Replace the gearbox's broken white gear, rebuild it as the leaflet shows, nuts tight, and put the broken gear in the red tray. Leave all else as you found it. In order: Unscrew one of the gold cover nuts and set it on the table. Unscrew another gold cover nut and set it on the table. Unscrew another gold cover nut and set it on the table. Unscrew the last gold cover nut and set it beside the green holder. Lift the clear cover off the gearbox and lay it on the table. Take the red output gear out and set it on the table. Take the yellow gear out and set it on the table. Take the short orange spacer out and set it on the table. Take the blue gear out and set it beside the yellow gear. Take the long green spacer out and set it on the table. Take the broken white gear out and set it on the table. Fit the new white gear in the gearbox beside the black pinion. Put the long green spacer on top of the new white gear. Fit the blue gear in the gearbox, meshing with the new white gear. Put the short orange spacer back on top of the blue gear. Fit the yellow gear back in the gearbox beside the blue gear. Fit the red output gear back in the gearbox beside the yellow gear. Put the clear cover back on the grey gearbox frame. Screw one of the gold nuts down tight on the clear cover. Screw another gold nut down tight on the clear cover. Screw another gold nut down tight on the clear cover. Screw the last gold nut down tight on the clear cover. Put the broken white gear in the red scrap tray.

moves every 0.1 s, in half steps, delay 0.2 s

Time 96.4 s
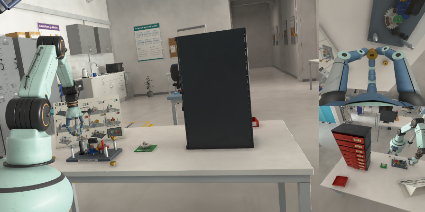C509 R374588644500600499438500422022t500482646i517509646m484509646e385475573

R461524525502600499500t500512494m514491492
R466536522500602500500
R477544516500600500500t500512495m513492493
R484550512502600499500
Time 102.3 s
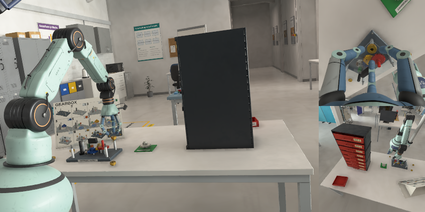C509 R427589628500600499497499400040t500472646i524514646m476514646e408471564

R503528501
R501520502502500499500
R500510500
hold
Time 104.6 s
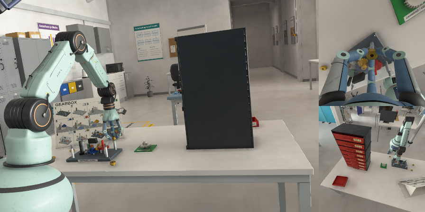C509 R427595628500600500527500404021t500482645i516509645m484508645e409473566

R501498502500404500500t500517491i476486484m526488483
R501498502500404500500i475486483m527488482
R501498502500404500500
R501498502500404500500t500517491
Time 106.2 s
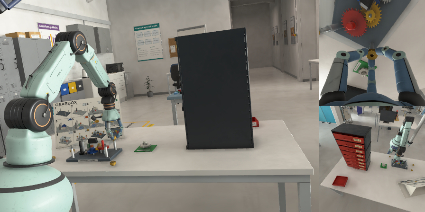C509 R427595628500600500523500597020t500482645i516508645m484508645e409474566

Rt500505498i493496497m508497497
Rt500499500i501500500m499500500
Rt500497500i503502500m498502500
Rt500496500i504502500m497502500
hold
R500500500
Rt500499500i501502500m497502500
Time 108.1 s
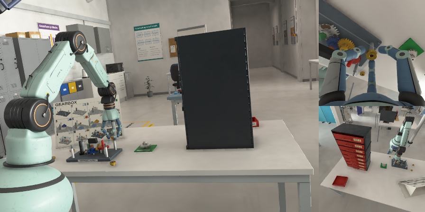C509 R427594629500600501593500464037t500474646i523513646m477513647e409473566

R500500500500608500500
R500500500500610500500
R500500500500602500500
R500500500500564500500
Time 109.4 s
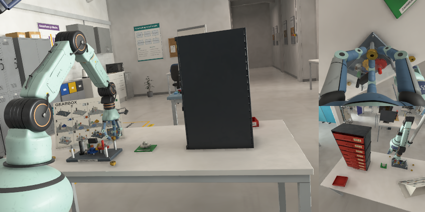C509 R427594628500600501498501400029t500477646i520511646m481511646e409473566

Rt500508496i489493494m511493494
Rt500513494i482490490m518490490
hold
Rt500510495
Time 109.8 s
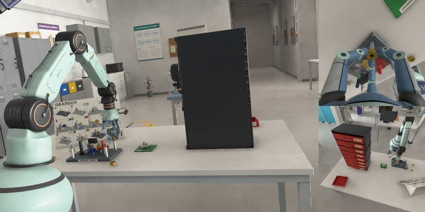C509 R427595628500600500498500400021t500482645i516510645m484510646e409473566

R501498502500474500500
R501498502500426500500i485490491
R501498502500394500500
R500498500500384500500
R500498500500382500500
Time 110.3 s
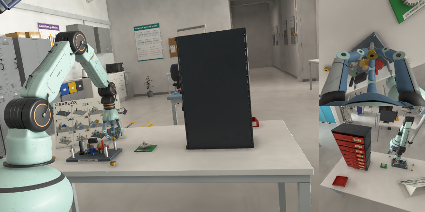C509 R427595628500600500523500403021t500482645i516510645m483509646e409474566

R501498502500384500500
R501498502500384500500
R500498500500384500500
R500498500500384500500
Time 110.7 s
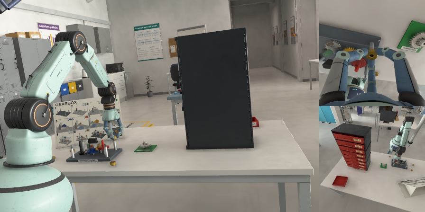C509 R427595628500600500590500457021t500482645i516510645m483509646e409474566

R500498500500384500500
R500498500501384502500
R500498500498382501500
R500498500500384500500
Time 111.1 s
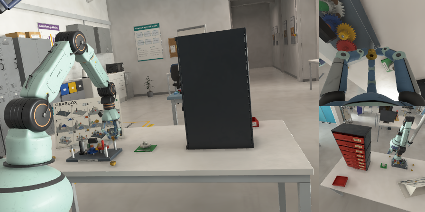C509 R427594628500600500591500543021t500481645i516509645m483508645e409473566

R500498500500384500500
R500498500500384500500
R500498500500384500500
R501498502500384500500
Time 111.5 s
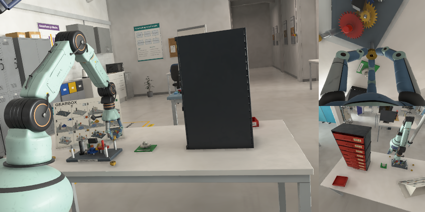C509 R427594628500600500523500597021t500481645i516509645m484509645e409473566

R501498502498384501500
R500498500498382501500
R500498500500382500500
R501498502500384500500
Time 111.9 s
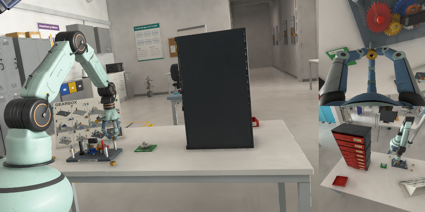C509 R427594628500600500439500580021t500481645i516509645m484509645e409474566

R501498502500384500500
R501498502500384500500
R501498502500384500500
R501498502501384502500
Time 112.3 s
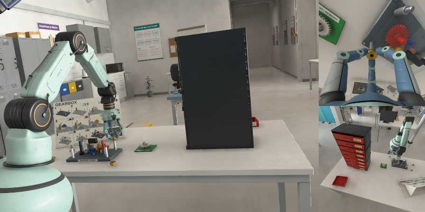C509 R427594628500600500400500502021t500481645i516509645m484509645e409474566

R501498502501384502500
R501498502500410500500
R501498502500456500500
hold
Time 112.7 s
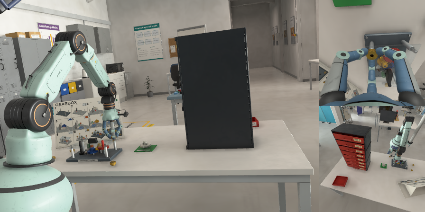C509 R427594628499600500435500424021t500482645i516509645m484509645e409473566

hold
Rt500508497i489492494m512493494
Rt500503499i496497498m504498498
Rt500499500i501501500m499500500
Rt500497500i502501500m498501500
Rt500495500i503502500m497502500
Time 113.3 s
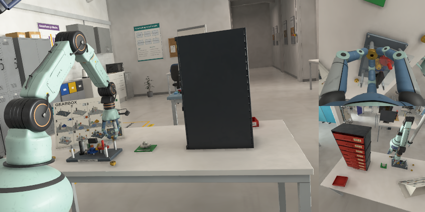C509 R427594628500600500451500413024t500481645i518510646m483510646e409473566

hold
Rt500499500
Rt500498500i502501500m497501500
R500500500500508500500t500497501i503501500m497501500
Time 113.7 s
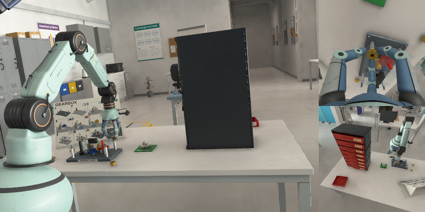C509 R427594628500600500451500413031t500477645i520512646m480512646e409473566

R500500500500550500500
R500500500500594500500i502501501m498501501
R500500500500612500500t500499501
R500500500499614498500t500499501
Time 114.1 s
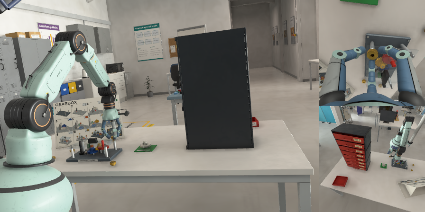C509 R427594628499600500429500429036t500474646i523513646m478513646e409473566

R500502500499616498500
R500502500500618500500
R500500500500616500500
R500498500500616500500
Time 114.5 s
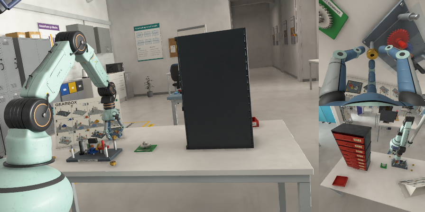C509 R427594628500600500400500510038t500473647i524514647m476513647e409473566

R500500500500616500500
R500500500500616500500
R500500500500616500500
R500500500500616500500
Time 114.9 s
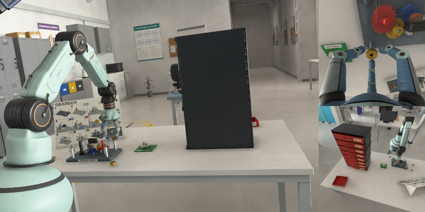C509 R427594628500600500445500583038t500473647i524514647m476513647e409473566

R500500500500616500500
R500500500500616500500
R500500500500616500500
R500500500500616500500
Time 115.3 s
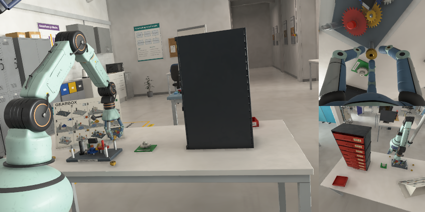C509 R427594628500600500541500591038t500473647i524514647m476513647e409473566

R500500500500616500500
R500500500500616500500
R500500500500616500500
R500500500499616498500
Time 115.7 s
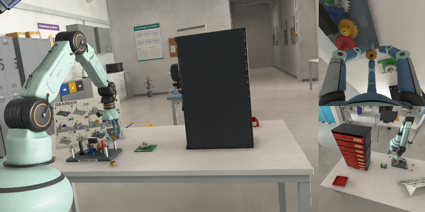C509 R427594628500600500597500526038t500473647i524514647m476513647e409473566

R500500500499616498500
R500500500500616500500
R500500500502616499500
R500500500502616499500
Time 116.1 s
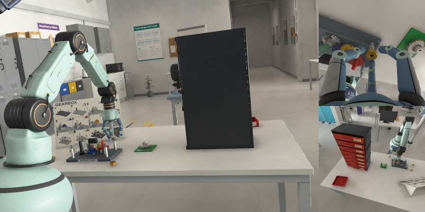C509 R427594628500600500587500450038t500473647i524514647m476513647e409474566

R500500500500618500500
R500500500500608500500
R500500500500566500500
hold
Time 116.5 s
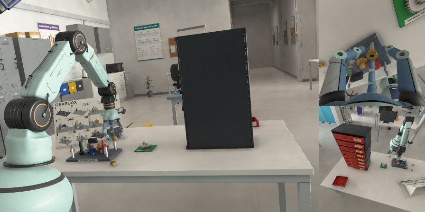C509 R427594629500600500508500400038t500473647i524514647m476513647e409473566

hold
hold
R500500500500500500500t500506500i496497500m505497500
hold
Rt500506500i495497500m505497500
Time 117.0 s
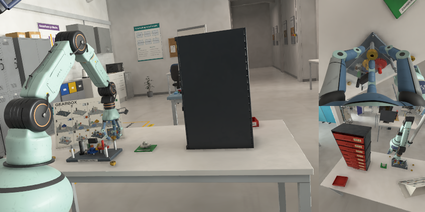C509 R427594628500600500498500400038t500473647i524514647m477513647e409473566

Rt500504500i495498500m504498500
Rt500504499i495497498m506497498
Rt500509496i490494495m512493494
Ri489494494m512493493
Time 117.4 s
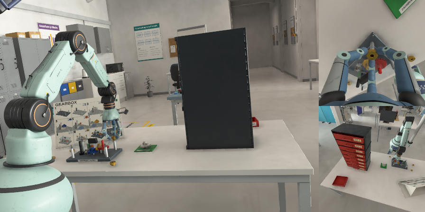C509 R427594628500600500497500400025t500480647i518510647m482510647e409473566

R500500500i491495496m510494495
R500500500500474500500i491495496m510494495
R500498500500426500500t500508496i489494495m512494494
R500498500500394500500
R500498500500384500500t500509496i489493494m514494493
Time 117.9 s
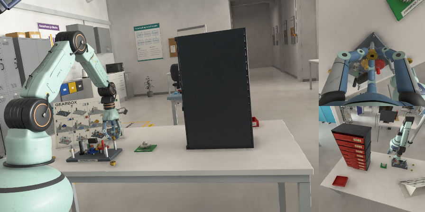C509 R427594628500600500523500403021t500482646i516510646m483509646e409473566

R500498500500382500500t500511495i487492493m516493492
R500498500500384500500t500513494i485490491m518492490
R503498501500384500500i484490491m519492490
R503498501500384500500
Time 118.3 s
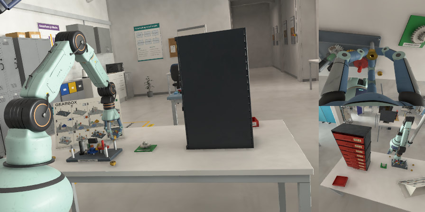C509 R427594628500600500585500447021t500482646i516510646m483509646e409473566

R501498502500384500500i485490491
R501498502500384500500
R501498502500384500500
R501498502500382500500
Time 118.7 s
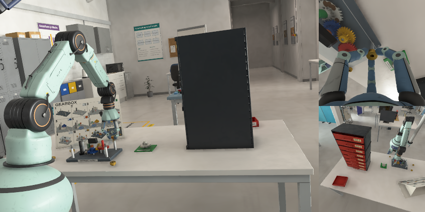C509 R427594628500600500595500532021t500482646i516509645m483508646e409473566

R501498502500382500500
R501498502498384501500
R501498502498382501500
R501498502501384502500i485491492m518494491
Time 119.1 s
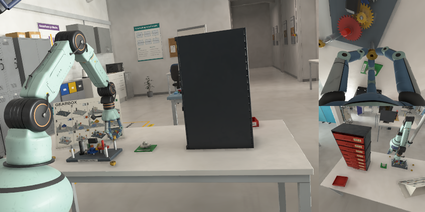C509 R427594628500600500524500597021t500482646i516509645m483508646e409473566

R501498502501384502500
R499498503500384500500
R499498503500384500500
R499498503500384500500t500512494i486492492m516494492
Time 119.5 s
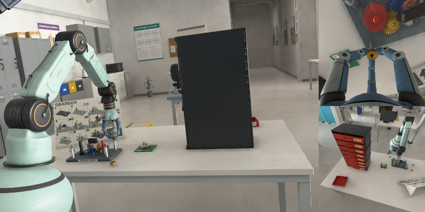C509 R427594628500600500448500585021t500482646i516509646m484509646e409473566

R499498503500384500500
R498498501500384500500
R498498501500384500500
R498498501500382500500i484491491
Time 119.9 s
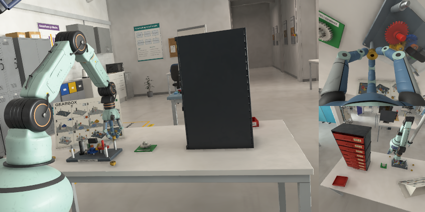C509 R427594628500600500400500503021t500482646i517509646m484509646e409473566

R500498500501384502500t500513494m517493491
R500498500501384502500
R500498500500410500500
R500498500500456500500
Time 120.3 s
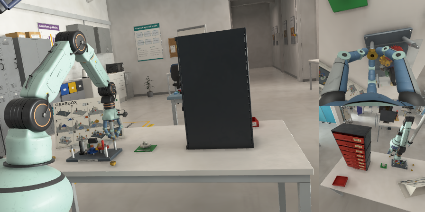C509 R427594628500600500427500432021t500482646i517509646m484509646e409473566

Rt500510495i487492493m514494493
Rt500507497i489494495m511496495
hold
Rt500504499i495497498m506498498
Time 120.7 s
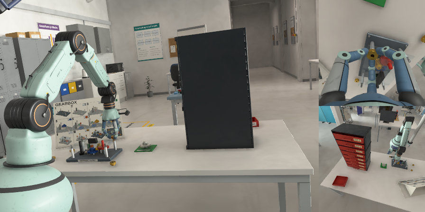C509 R427594628500600500451500413021t500482646i517509646m484510646e409473566

Rt500501500i500499500m501500500
Rt500498500i502501500m499501500
Rt500496499i503502499m497502499
Rt500493499i505503499m495503499
Rt500494500i505503500m494503500
Rt500496501i503502501m496502501
hold
